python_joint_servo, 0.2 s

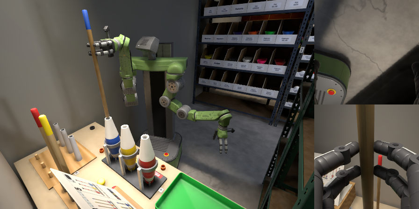R joints -28 49 84 40 2 -100 124, 597 -55 1256, 100 0 0, 0 -100 0, 14, tips 18 -15 146, 18 15 146, -18 15 146, -18 -15 146. L joints 74 -28 81 55 128 138 -107, 187 561 513, 0 0 -100, 94 33 0, 126, tips 18 74 147, 18 -74 147, -18 -74 147, -18 74 147. Torso joints 343. Base. Camera 1194 445 1341, -84 -31 -45, -32 95 -5
right.servo_j([-0.492, 0.850, 1.471, 0.690, 0.041, -1.748, 2.172])
right.gripper.move(0.014)
right.move_thumb(0.018, -0.015, 0.146)
right.move_index(0.018, 0.015, 0.146)
right.move_middle(-0.018, 0.015, 0.146)
right.move_ring(-0.018, -0.015, 0.146)
left.servo_j([1.289, -0.488, 1.411, 0.954, 2.235, 2.402, -1.865])
left.gripper.move(0.126)
left.move_thumb(0.018, 0.074, 0.147)
left.move_index(0.018, -0.074, 0.147)
left.move_middle(-0.018, -0.074, 0.147)
left.move_ring(-0.018, 0.074, 0.147)
torso.move(0.343)
base.move(0.000, 0.000, 0.000)

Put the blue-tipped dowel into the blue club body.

right.servo_j([-0.491, 0.776, 1.496, 0.734, 0.038, -1.742, 2.172])
right.gripper.move(0.000)
right.move_thumb(0.018, -0.006, 0.142)
right.move_index(0.018, 0.002, 0.140)
right.move_middle(-0.018, 0.003, 0.141)
right.move_ring(-0.018, -0.002, 0.141)
